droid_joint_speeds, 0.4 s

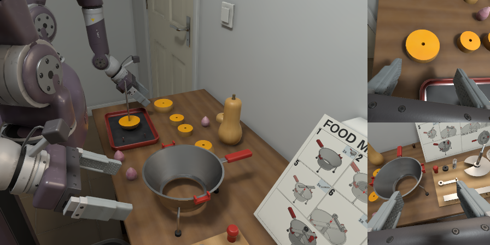R joints 124 7 50 136 66 51 -11, 167 -313 234, 84 -2 -55, -5 -100 -4, 94. L joints 42 21 75 83 123 41 2, 389 322 71, 65 -16 -75, -23 -97 1, 92. Torso joints 769. Base. Camera 138 -673 574, 33 78 -52, 92 -39 0

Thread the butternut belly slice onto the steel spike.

[0.00, 0.00, 0.00, 0.00, 0.00, 0.00, 0.00, 0.00, -0.47, 0.08, 0.01, -0.28, 0.76, -0.18, 0.12, 0.02, 0.000, 0.000, 0.000, 0.000]
